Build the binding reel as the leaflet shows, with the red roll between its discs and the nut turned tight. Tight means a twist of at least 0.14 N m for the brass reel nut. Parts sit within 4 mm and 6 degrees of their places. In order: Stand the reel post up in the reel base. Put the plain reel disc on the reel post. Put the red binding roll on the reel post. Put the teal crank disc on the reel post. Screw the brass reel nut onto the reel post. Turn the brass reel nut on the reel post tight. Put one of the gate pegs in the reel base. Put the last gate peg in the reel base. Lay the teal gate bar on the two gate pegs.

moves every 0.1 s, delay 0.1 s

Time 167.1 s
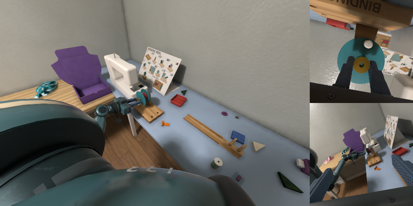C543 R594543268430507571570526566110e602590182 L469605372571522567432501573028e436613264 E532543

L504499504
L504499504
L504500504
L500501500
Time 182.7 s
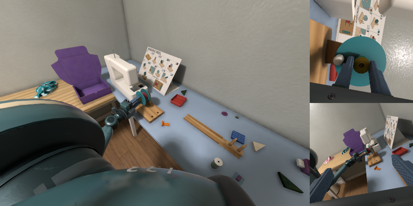C543 R594543268430507571570526566110e602590182 L471604375556494583506401489029e429611256 E532543

L501499500509499507500e522504500
L500500500
hold
L500501500493501494500e486498500
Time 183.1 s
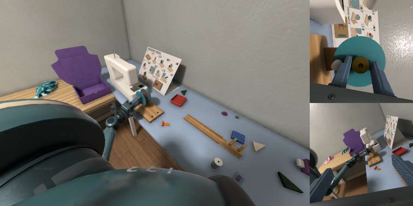C543 R594543268430507571570526566110e602590182 L472603375556490582517404477036e441613255 E532543

L499501499481501483500
L499501499473501476500
L500500499472501474500e487497502
L501499500471502473500e518504503
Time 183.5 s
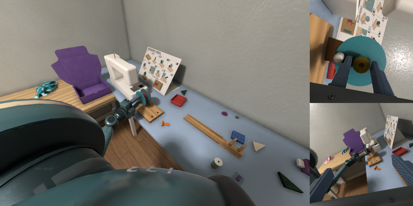C543 R594543268430507571570526566110e602590183 L472603375556499583491400504036e432611255 E532543

L501499500470502472500e532507506
L500500500465502469500
L500500500460502465500e512503515
L500500501458501463500
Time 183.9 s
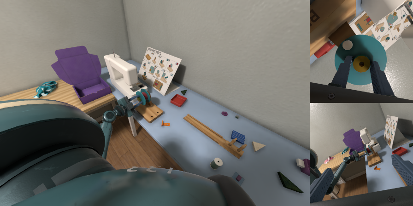C543 R594543268430507571570526566110e602590183 L471603375560513579452427548036e440613258 E532543

L500501500458501463500
L500501500457502462500
L500500500457502462500
L500500500458502463500
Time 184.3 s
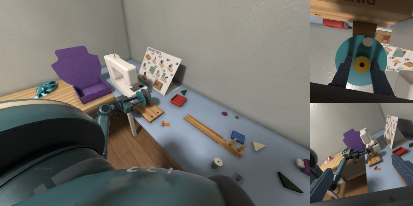C543 R594543268430507571570526566110e602590182 L471604375572521566432502573036e442614266 E532543

L501500500458502462500
L501500500458501463500
L500499500460501465464
L500499499473501476500
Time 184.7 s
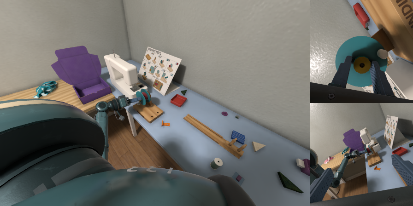C543 R594543268430507571570526566110e602590182 L472604375584513553457575550036e443613274 E532543

L500500500
hold
L500500500502500502500
L501499500516499514500
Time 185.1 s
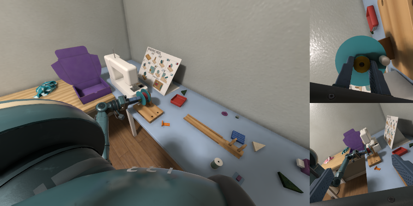C543 R594543268430507571570526566110e602590182 L472604375586509551469588537028e444613276 E532543

L501499501532499529500
L501499501541498536500
L501500501543498536500
L501500500543499536500
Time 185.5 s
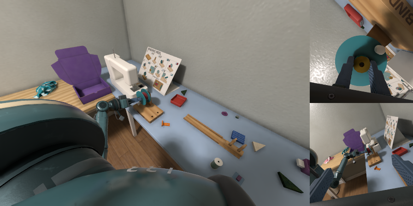C543 R594543268430507571570526566110e602590182 L472604375578520559439542567028e442613273 E532543

L501499500542499536500
L501499501542499537500
L501499501542499537500
L500499500542499537500
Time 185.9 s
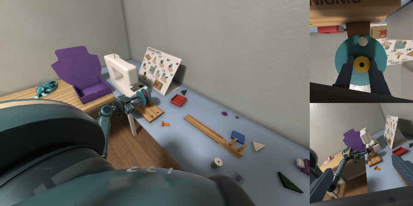C543 R594543268430507571570526566110e602590183 L472604375565520573436462567028e442614264 E532543

L500500500542498536500
L500499500538498533500
L500499501534499530500
L500499501532499528500
